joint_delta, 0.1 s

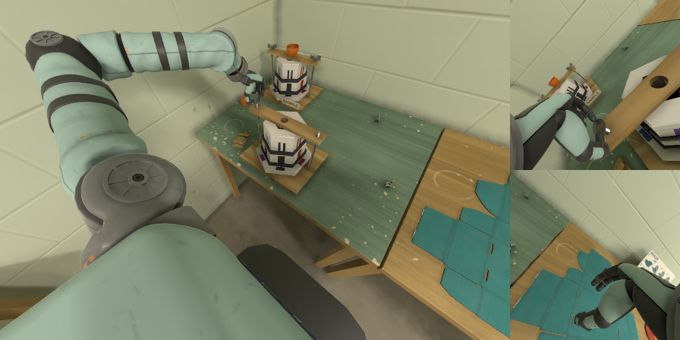R joints 110 80 -108 127 80 -79 123, 486 -259 190, 0 0 -100, 94 -35 0, 50, tips 13 8 105, 18 71 105, 4 71 106. L joints 71 104 -69 110 100 -55 48, 489 419 213, -5 -3 -100, -100 -1 5, 12, tips 14 -22 91, 14 -54 92, 6 -38 53. Torso joints 229. Base. Head 42 50. Camera 122 52 561, 36 43 -83, 66 -74 -10

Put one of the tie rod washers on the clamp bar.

R500500500500500500500501t500500500i500500500m500500500 L499499500501497501502488t499494497i501509496m500500500 B500500500
